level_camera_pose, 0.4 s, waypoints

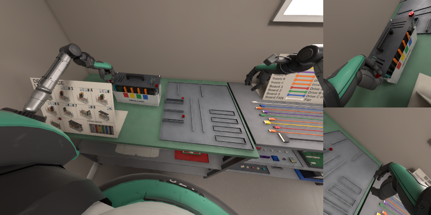R 433 335 418, 1 100 0, 2 0 100, 28, tips 15 25 124, 24 68 125, 7 68 125, -10 40 66, -21 39 60. L -311 390 542, -3 100 0, -65 -2 -76, 7, tips 18 -33 124, 23 -52 125, 6 -58 124, -10 -40 62, -21 -39 56. Base. Head 17 49. Camera 572, -1 77 64, 100 1 0
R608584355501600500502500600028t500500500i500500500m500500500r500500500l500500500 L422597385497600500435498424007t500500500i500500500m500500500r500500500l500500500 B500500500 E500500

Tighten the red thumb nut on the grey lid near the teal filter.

R608584355501600500502500600027i500499500 L422598386499600500401499487000t497489497i499505498m500504498r500500496l500499497 E500499
